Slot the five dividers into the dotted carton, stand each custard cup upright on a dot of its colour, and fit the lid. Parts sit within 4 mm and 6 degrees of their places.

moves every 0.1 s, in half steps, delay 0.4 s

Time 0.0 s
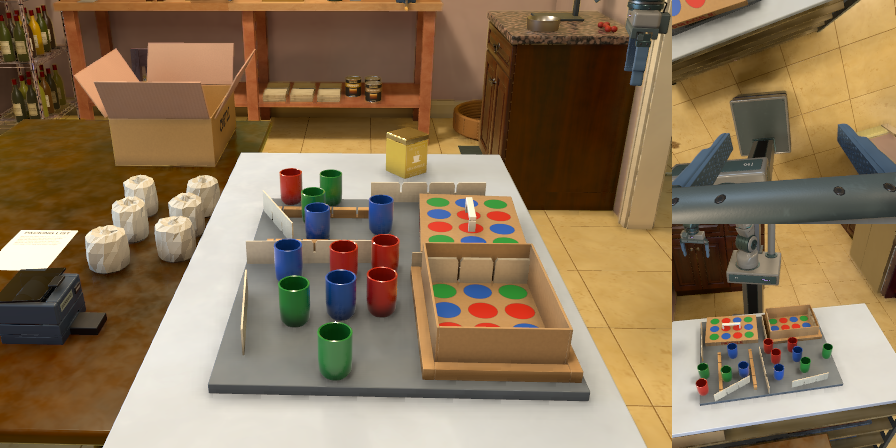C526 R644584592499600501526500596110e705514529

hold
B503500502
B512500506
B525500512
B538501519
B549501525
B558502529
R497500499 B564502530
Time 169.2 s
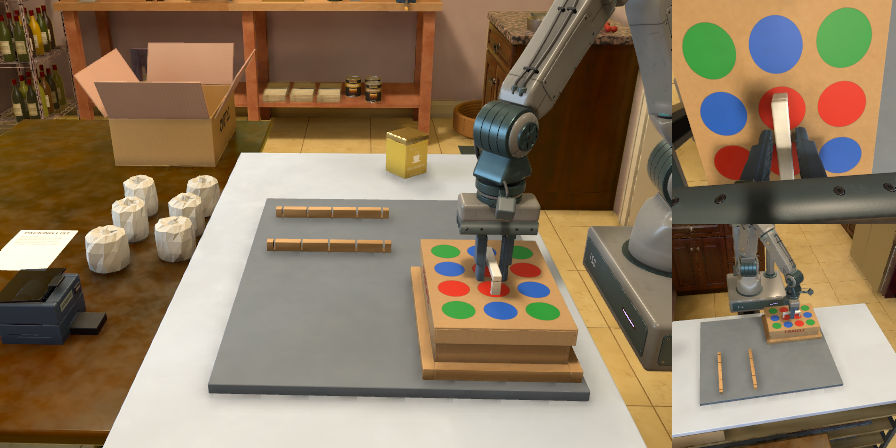C526 R556634480500600500400500503020e611520522

hold
R500498500500500500497
hold
R501500502498500501497
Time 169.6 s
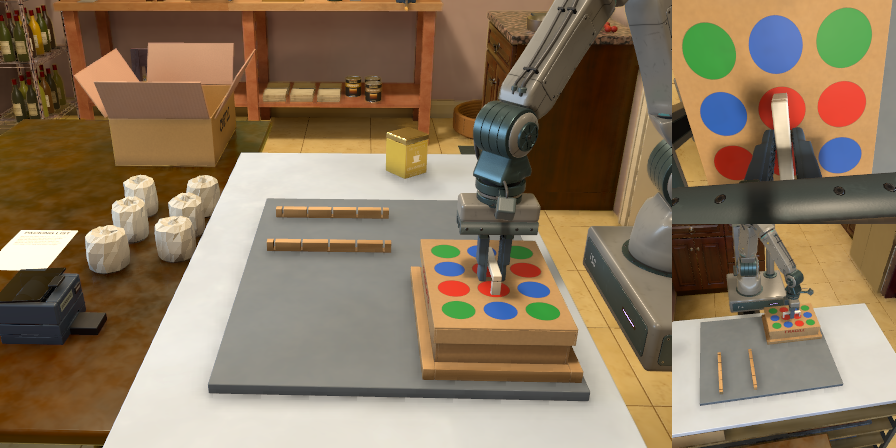C526 R556634480500600500400500503014e611520521

hold
R500498500
R500486500
R500470500
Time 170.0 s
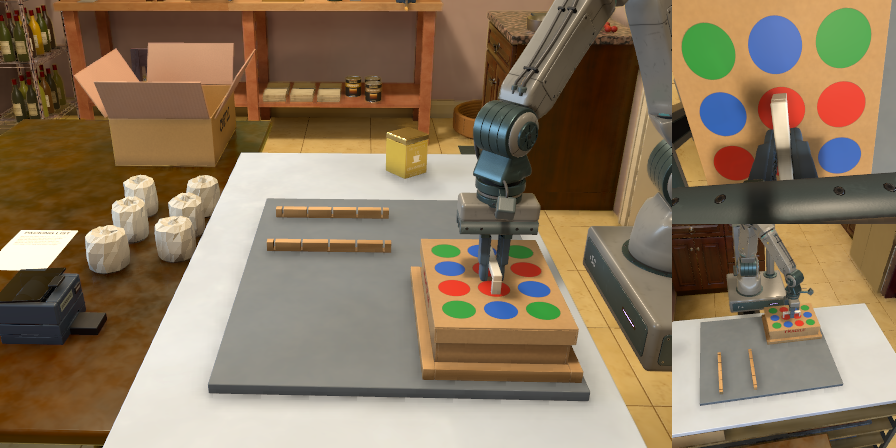C526 R556634480500600500400500503013e611520521

R500456500
R494448500
R464450502502500499500
R432456502
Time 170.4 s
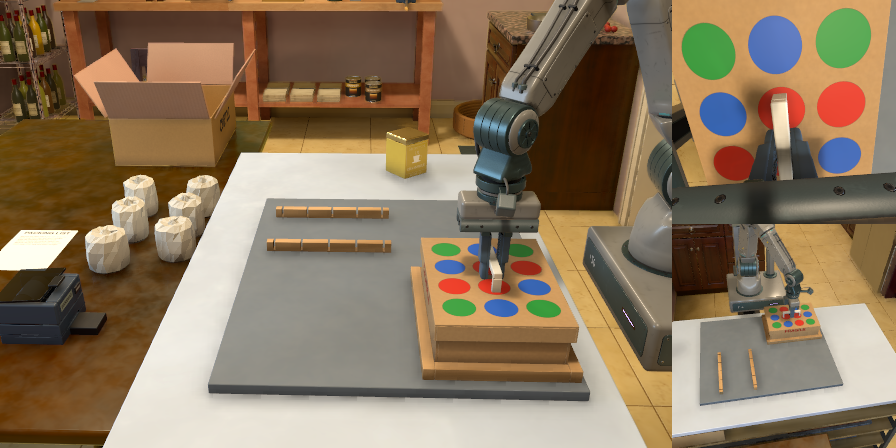C526 R557631480500600499400500503012e613519522

R403476501
R392492502
R389500503
R389500503
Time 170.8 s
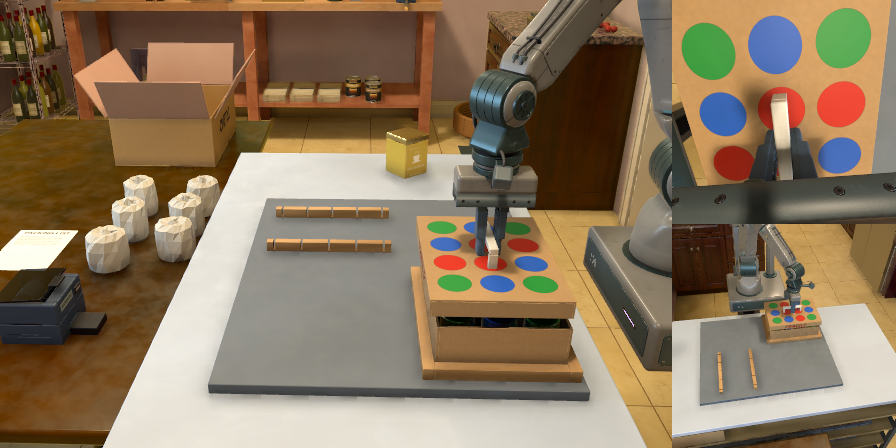C526 R550621480500600500400500503012e614519522

R389500503
R389502503
R389504503
R395510503
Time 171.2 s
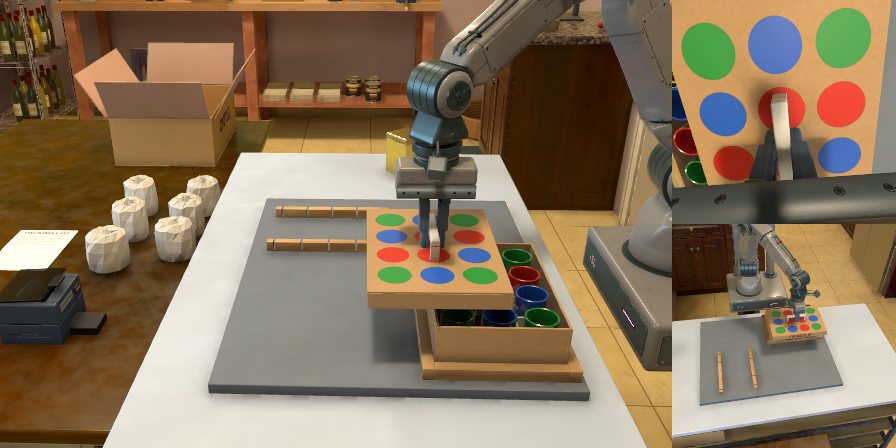C526 R528620481500600500400500503012e597527523

R416540500
R442572500
R470594500
R489594500
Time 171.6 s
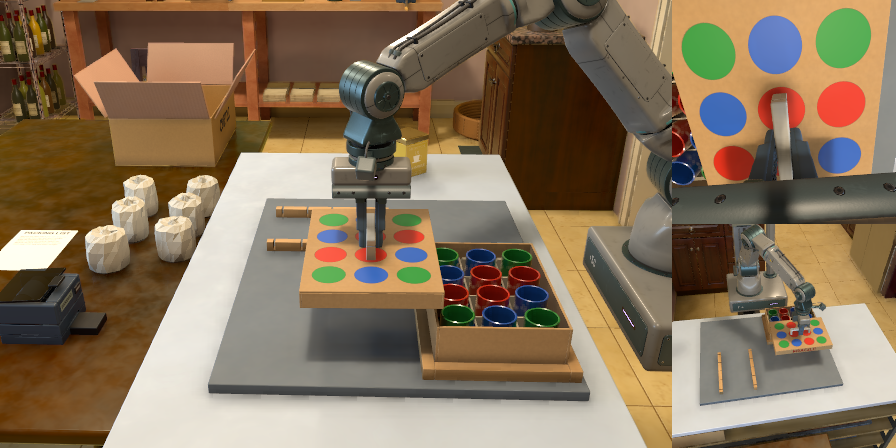C526 R505621482500600500400500503012e580539522

R500576500
R501554502
R501536502
R502526499
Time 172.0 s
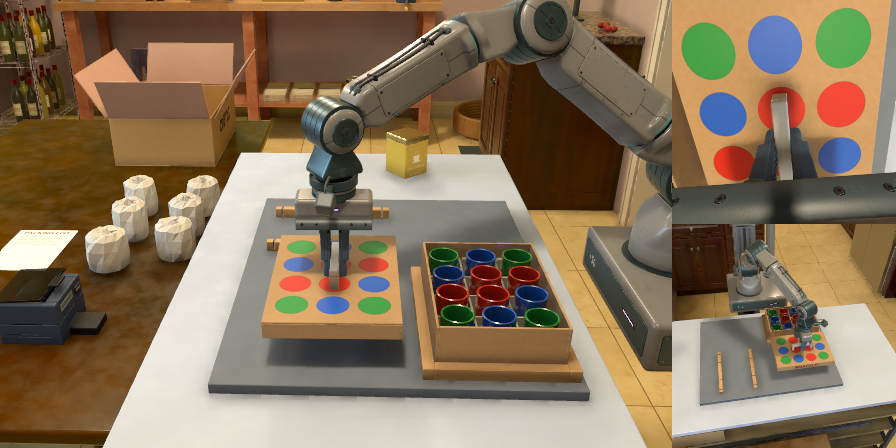C526 R497635482500600500400500503012e573548520

R502514499
hold
hold
R500502500500500500508
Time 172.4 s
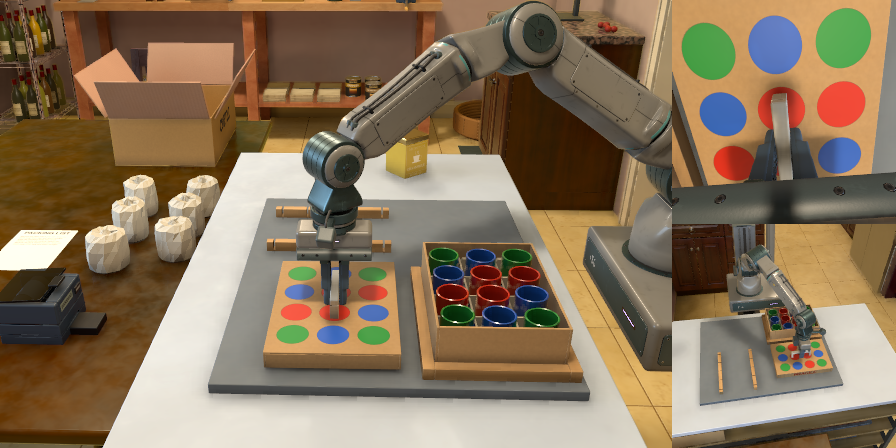C526 R497646482500600500400500503012e569552520

hold
R500498500
R500482500
R502458499500502500500
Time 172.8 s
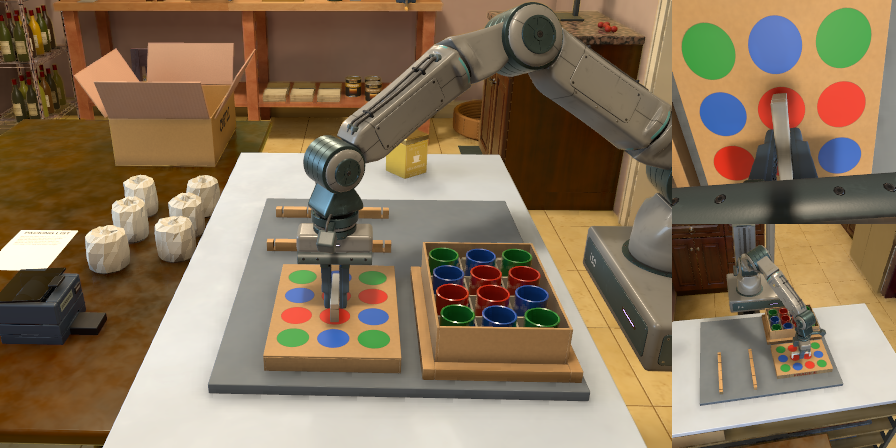C526 R497647482500600500400500504020e569553520

R504428498500508500500
R513412495500518500500
R544424486499528498500
R577450477499532498500
